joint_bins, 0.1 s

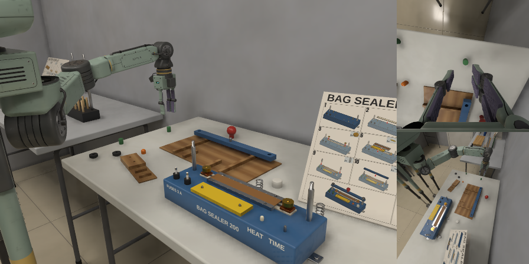R joints -55 99 86 61 -97 -98 75, 812 263 107, -1 -1 -100, 99 14 -1, 39. Torso joints 604. Base. Camera 17 -796 462, 64 69 -33, 73 -69 -4

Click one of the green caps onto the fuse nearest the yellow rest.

128 127 128 127 129 128 128 83 128 128 128 128
